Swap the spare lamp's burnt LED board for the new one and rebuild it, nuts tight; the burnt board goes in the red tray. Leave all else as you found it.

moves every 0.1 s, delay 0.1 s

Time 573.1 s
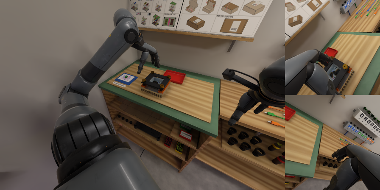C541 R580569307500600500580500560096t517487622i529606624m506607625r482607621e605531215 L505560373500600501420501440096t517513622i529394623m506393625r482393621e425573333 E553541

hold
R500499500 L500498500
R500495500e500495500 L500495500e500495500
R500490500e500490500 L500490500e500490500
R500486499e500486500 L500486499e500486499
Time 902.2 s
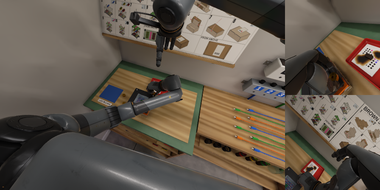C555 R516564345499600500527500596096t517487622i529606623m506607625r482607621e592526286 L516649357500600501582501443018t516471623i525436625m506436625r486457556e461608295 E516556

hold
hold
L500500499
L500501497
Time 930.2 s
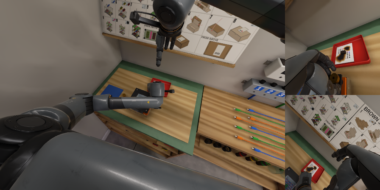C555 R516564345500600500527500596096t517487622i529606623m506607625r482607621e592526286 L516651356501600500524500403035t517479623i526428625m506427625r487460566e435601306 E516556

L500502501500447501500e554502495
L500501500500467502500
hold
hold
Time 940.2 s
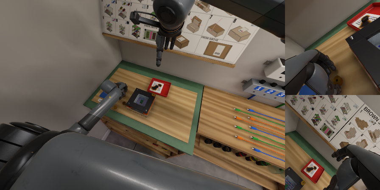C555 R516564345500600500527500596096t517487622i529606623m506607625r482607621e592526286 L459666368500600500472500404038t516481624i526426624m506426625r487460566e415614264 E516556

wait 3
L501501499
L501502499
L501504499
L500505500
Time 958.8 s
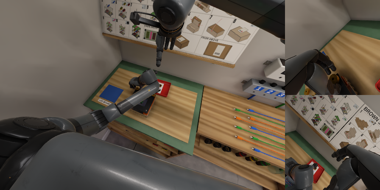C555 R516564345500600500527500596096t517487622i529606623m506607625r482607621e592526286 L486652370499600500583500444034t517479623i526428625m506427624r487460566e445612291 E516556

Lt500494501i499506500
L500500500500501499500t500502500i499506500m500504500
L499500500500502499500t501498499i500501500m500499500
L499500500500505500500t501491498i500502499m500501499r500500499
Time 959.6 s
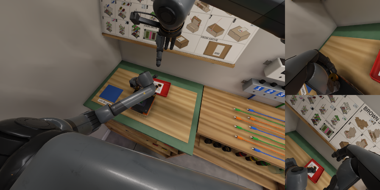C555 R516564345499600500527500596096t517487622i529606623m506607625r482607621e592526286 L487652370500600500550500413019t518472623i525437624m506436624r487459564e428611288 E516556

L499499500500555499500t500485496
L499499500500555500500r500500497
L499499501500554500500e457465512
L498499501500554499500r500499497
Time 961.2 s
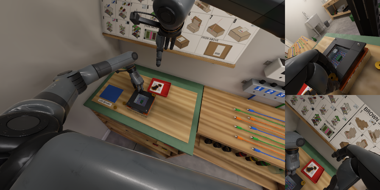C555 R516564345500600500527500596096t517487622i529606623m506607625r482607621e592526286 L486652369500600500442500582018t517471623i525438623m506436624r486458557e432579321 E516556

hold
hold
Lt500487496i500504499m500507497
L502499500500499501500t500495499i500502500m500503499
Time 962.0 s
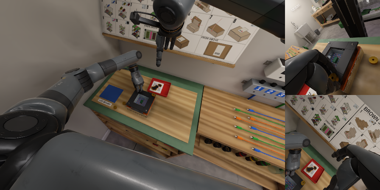C555 R516564345499600500527500596096t517487622i529606623m506607625r482607621e592526286 L486652369499600501440499580022t518474624i525436624m506434624r486458557e428579319 E516556

L503496498500445500500t499503499i500495500m500495500e446501476
L502497498500444500500t500504499i501494500m500495500r500501504e451500474
L502499498500448499500i500495501r500501505
L502500500501453499500i500496501r500501505
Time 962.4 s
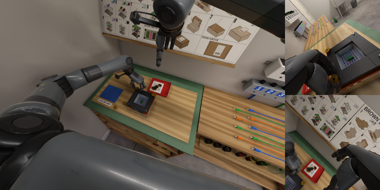C555 R516563345500600500527500596096t517487622i529606623m506607625r482607621e592526286 L488651369498600500401498511032t517479623i526431624m506429624r487458559e408579309 E516556

L500502501500457500500t500500501r500501505
L500501502500459499500r500501505
L499500502501458500500t500499500m500499500
L498500502501456500500e502534474
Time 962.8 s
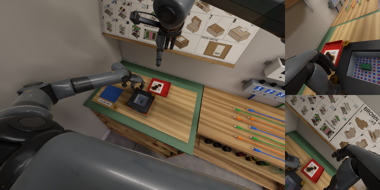C555 R516564345499600500527500596096t517487622i529606623m506607625r482607621e592526286 L487651369499600499414499449035t517480624i526428625m506428624r487460566e401583301 E516556

L499500501501450500500
L499500500501445500500
L499500501501443501500
L500501500501442501500
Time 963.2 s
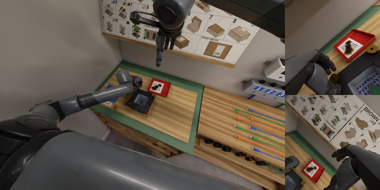C555 R516564345500600500527500596096t517487622i529606623m506607625r482607621e592526286 L487651370501600499474499404035t517479623i526428625m506427624r487460567e411602291 E516556

L500502499501443501500e552528499
L500504499500443502500
L499503501500445502500
L499501502500450502500
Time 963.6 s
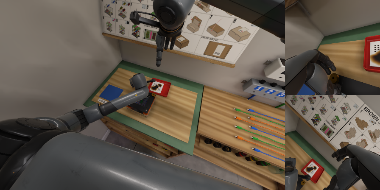C555 R516564345500600500527500596096t517487622i529606623m506607625r482607621e592526286 L487652369501600500557500418035t517479623i526428625m506427624r487460567e434611291 E516556

L500501501499469501500e534499508
L501501499499489501500
L499500499
hold
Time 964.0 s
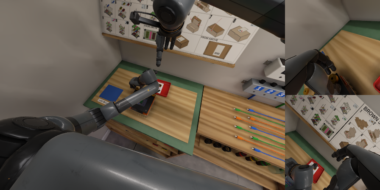C555 R516564345499600500527500596096t517487622i529606623m506607625r482607621e592526286 L487652370500600500583500445035t517479623i526428625m506427624r487460567e443611293 E516556

hold
hold
Lt500496500i500505500m500504500
L500500500500501500500t500490500m500510500
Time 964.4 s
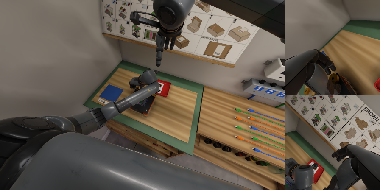C555 R516564345500600500527500596096t517487622i529606623m506607625r482607621e592526286 L487652370500600500583500444035t517479623i526428625m506427624r487460567e443611293 E516556

L499500500500502500500i500505500
Lt500501500i500505500m500504500
L498500500500501500500t500500499i500501500
L498501500500505500500t501493498i500502499m500502499r500500499
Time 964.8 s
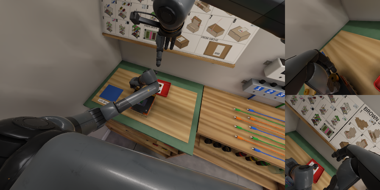C555 R516564345499600500527500596096t517487622i529606623m506607625r482607621e592526286 L487652370500600500582500443023t517475624i525435625m506435624r487460567e442611293 E516556

L500500499500524500500t501485497i500504498m500505498r500500497
L500500498500544500500t501482495i499507498m500507497
L499500498500553500500t501484496r500500497e443489494
L499500499500555500500m500508497r500500497
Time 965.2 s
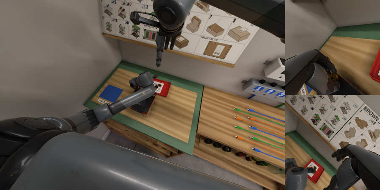C555 R516564345499600500527500596096t517487622i529606623m506607625r482607621e592526286 L487652370500600500549500413019t518472623i525437624m506436624r487460564e425609291 E516556

L499500501500555499500t500485496r500500497
L499500501500555499500t499485496r500500497e452469504
L499500501500555499500r500500497
L499500501500554499500
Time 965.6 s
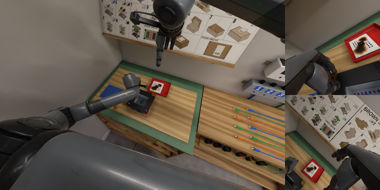C555 R516564345499600500527500596096t517487622i529606623m506607625r482607621e592526286 L487652370499600500478499402018t518472623i525437624m506437624r487460561e410601291 E516556

L499500501500550499500r500499498
L500500500500546499500
L500500499500543500500
L501500499499542500500r500499499
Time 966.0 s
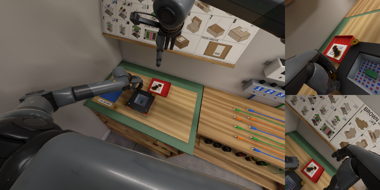C555 R516564345500600500527500596096t517487622i529606623m506607625r482607621e592526286 L487652369499600500413499451018t518472623i525437624m506437624r487459558e401580304 E516556

L501500499499544499500
L502499499499546499500
L501498499499550499500
L500499499499553499500
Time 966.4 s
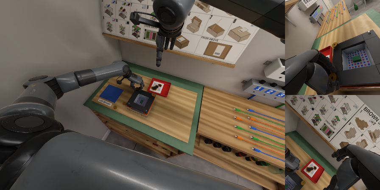C555 R516564345500600500527500596096t517487622i529606623m506607625r482607621e592526286 L487652369499600500401498516018t518472623i525437624m506436624r487458557e412578313 E516556

L500499500499555499500
L500500500500554499500
L500500500500539500500
L501500500499517501500
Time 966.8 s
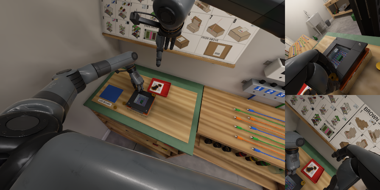C555 R516564345500600500527500596096t517487622i529606623m506607625r482607621e592526286 L486652369500600500441500581018t517472623i525437624m506436624r487458557e432577321 E516556

L501500499
L501500499500501500500
L501500499
Lt499486496m500507497r500499499
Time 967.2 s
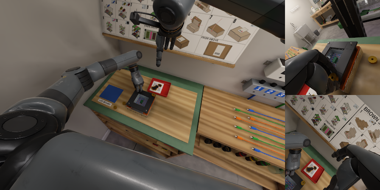C555 R516564345500600500527500596096t517487622i529606623m506607625r482607621e592526286 L486652369500600500448500585018t517472623i525437624m506436624r487458557e434577322 E516556

Lt500494499i500502500m500503499
L501500499500499500500t500501500i500499500m500499500r500501500
Li500499500r500501501
L500500500500498500500t500501500i500498500m500498500
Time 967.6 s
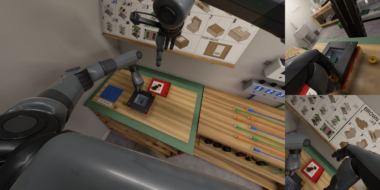C555 R516564345500600500527500596096t517487622i529606623m506607625r482607621e592526286 L486652369500600500447500585022t518474624i525436624m506435624r487458557e433577322 E516556

L501499499500481500500t500501500i500497500m500498500
L502497498500459500500t500503500i500496500m500496500e456501486
L502497498500447500500t500505499i501494500m500494500r500501504
L502497498500443500500r500502506
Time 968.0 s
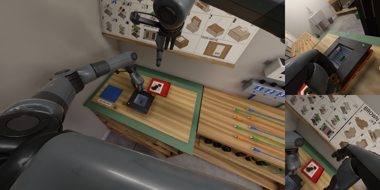C555 R516564345499600500527500596096t517487622i529606623m506607625r482607621e592526286 L487652369499600500412499548030t517478623i525432624m506431624r487458558e418578316 E516556

L502498498500446500500t499502500i500496500m500497500r500502506
L501499500501452500500i500498501r500500505
L501501502501456500500r500500504
L501501502501459499500t500499500
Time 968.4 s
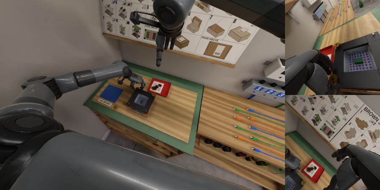C555 R516564345499600500527500596096t517487622i529606623m506607625r482607621e592526286 L487651369498600500403498475035t517480623i526428625m506428624r487460565e403577307 E516556

L500500502501460499500r500500501
L498499502501459499500
L499499501501455500500
L499500501501449500500
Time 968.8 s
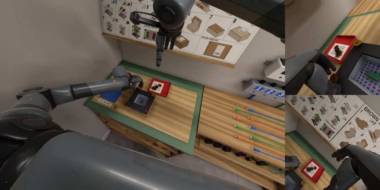C555 R516564345500600500527500596096t517487622i529606623m506607625r482607621e592526286 L487651370499600499436499423035t517479623i526428625m506428624r487460566e401586298 E516556

L500500501501444500500
L500500500501442501500
L500501499501442501500
L500502499501442501500e554526502
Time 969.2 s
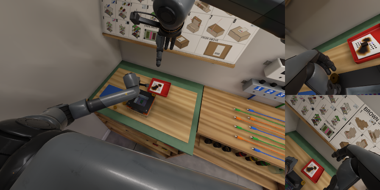C555 R516564345500600500527500596096t517487622i529606623m506607625r482607621e592526286 L487652369501600499516499401035t517479623i526428625m506428624r487460566e417604292 E516556

L499502500500442502500
L499501502500445502500
L500501502500458501500
L501500501500480501500
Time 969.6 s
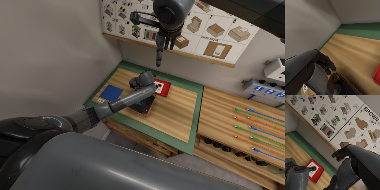C555 R516564345500600500527500596096t517487622i529606623m506607625r482607621e592526286 L486653370501600500581499441035t517479623i526428625m506428624r487460566e439610294 E516556

hold
L498500499
hold
Lt500495500i499506499m500505500
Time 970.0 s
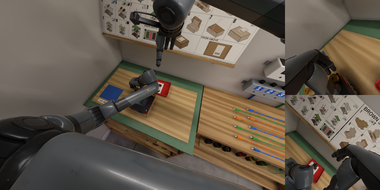C555 R516564345500600500527500596096t517487622i529606623m506607625r482607621e592526286 L486653370500600500583500445035t517479623i526428625m506428624r487460566e442610295 E516556

L500500500500501500500t500490500m500510500
Li499506500m500504500
L499500500500501501500t500502500i500504500m500504500
L498500500500502501500i500504500m500503500
